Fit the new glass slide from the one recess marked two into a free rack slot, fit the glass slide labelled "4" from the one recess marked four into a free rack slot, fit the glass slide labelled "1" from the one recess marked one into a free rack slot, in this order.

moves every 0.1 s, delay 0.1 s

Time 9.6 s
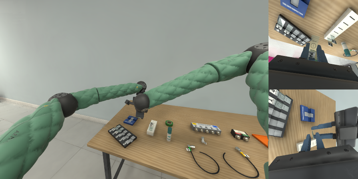C516 R508586394498570572512429569018e622494337 L509593400492590457598500481025e415545343

R499504504
R499502502
hold
hold
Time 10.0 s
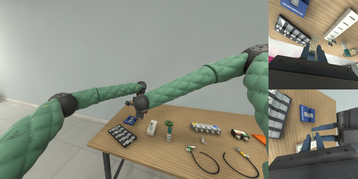C516 R508588396498569572512429569018e621496338 L509593400492590457598500481025e415545342

R499498499500500500482
hold
R500499499
R500499499
hold
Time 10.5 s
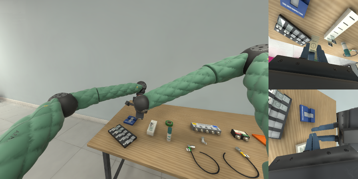C516 R508588396498570572512429569000e621496339 L509593400492590457598500482025e415545343

hold
L499498498500501500510
L499498498500501500506
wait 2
L499493502e510497501
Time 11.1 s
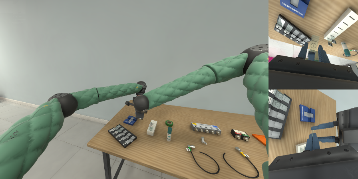C516 R508589397498570572513429569000e621496339 L509593400492590457598500481031e415545342

R499498499 L498483507501501500500e513484499
L492484508504503498500e504477496
L483496503508506496500e486479493
R504498501497501502500 L475508499511508495500e472490492
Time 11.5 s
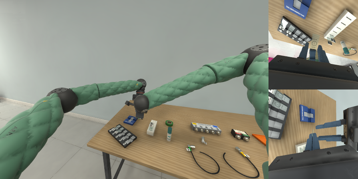C516 R508588397498570572513429569000e621496338 L507588403492591459598499479031e416538341

R513497506491503504500 L474513498512508494500e467500492
R522497510487503506500 L476514498511508494500e466507492
R528495513486504507500 L473516497511509494500e464510492
R526496511485504507500 L476513497511509494500
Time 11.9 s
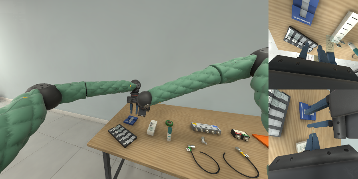C516 R514588400495578563518439577000e630499335 L497593403496597476594495467031e400534337

R525496511484504507500 L475513498511508494500e464518490
R524495510485504506500 L475512498511508494500e466524491
R524495511485504506500 L475513498511508494500e466523489
R524495511485504507500 L476512497511508494500
